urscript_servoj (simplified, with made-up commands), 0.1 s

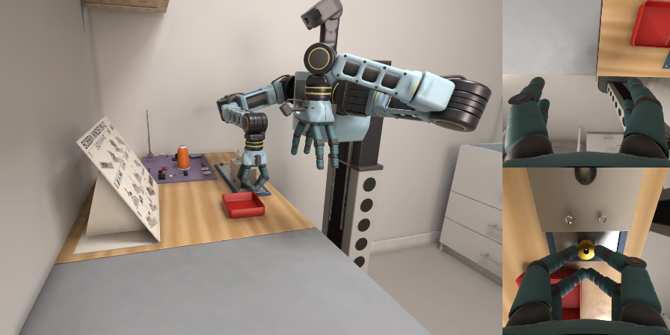R joints 74 9 -93 105 -107 89 97, 330 53 34, 0 0 -100, -100 1 0, 18, tips 18 -17 130, 19 17 131, -19 5 127, -19 -5 127. L joints 97 103 -75 138 -74 106 -54, 285 361 219, 0 0 -100, 0 -100 0, 112, tips 19 66 131, 19 -66 131, -19 -66 131, -19 66 131. Torso joints 678. Base. Camera 658 1001 406, -30 -91 -29, -95 31 2
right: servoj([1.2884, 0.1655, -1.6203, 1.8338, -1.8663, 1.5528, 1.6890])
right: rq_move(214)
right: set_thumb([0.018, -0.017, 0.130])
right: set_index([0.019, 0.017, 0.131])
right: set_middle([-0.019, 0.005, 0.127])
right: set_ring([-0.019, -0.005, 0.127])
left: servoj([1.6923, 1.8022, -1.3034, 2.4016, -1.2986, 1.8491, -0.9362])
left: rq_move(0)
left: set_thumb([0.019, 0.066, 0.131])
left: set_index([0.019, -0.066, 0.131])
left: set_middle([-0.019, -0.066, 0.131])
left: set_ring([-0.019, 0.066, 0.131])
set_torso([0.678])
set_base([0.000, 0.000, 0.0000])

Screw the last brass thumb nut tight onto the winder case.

right: servoj([1.2647, 0.1734, -1.5927, 1.8287, -1.8860, 1.5702, 1.9650])
right: rq_move(244)
right: set_thumb([0.018, -0.017, 0.129])
right: set_index([0.019, 0.016, 0.131])
right: set_middle([-0.019, 0.004, 0.127])
right: set_ring([-0.019, -0.005, 0.126])
left: servoj([1.6921, 1.8029, -1.3038, 2.4015, -1.2991, 1.8487, -0.9371])
set_base([0.000, 0.000, -0.0001])
